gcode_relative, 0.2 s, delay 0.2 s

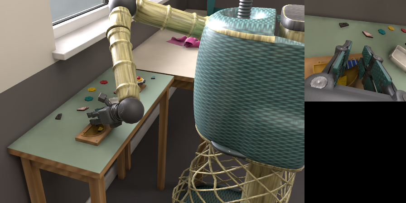R 522 257 56, 80 -35 -48, -40 -92 0, 26. Camera -24 1136 680, 30 -82 -48, -94 -35 2

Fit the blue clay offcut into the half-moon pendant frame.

G91 G1 X0.9 Y-1.1 Z-0.2 A-0.1 B-0.2 C0.1 S22.6
